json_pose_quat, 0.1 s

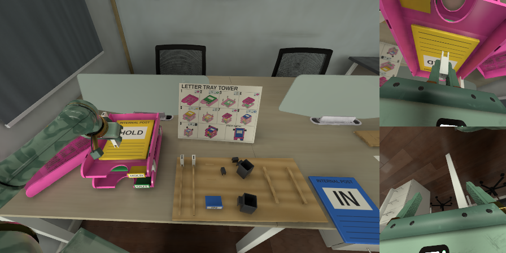R 169 -326 725, 41 0 -91, -2 100 -1, 110. L 408 433 955, 41 14 -90, -33 94 -1, 15. Base. Head 20 44. Camera 134 28 1404, 68 25 -69, 34 -94 0
{"right": {"position": [0.169, -0.326, 0.725], "rotation": [0.211, -0.008, 0.977, -0.001], "gripper": 0.110}, "left": {"position": [0.408, 0.433, 0.955], "rotation": [0.220, -0.166, 0.961, 0.034], "gripper": 0.015}, "base": [0.000, 0.000, 0.000], "head": [0.349, 0.767]}

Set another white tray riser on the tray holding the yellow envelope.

{"left": {"position": [0.379, 0.474, 0.955], "rotation": [0.219, -0.168, 0.961, 0.038], "gripper": 0.000}, "head": [0.347, 0.769]}
